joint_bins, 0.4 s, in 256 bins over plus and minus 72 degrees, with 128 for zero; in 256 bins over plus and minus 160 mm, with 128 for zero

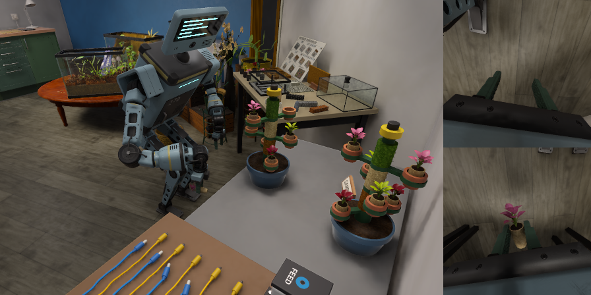R joints 58 44 -43 106 49 -94 26, 432 -280 515, -8 0 -100, -28 96 2, 28. L joints -1 51 -28 113 -162 54 -136, 151 346 372, 0 0 -100, 0 100 0, 64. Torso joints 234. Base. Camera 1098 -1123 1373, -46 73 -50, 85 52 -2

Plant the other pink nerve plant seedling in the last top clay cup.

145 128 121 135 137 113 109 63 128 128 128 128 128 128 128 148 128 128 128 128
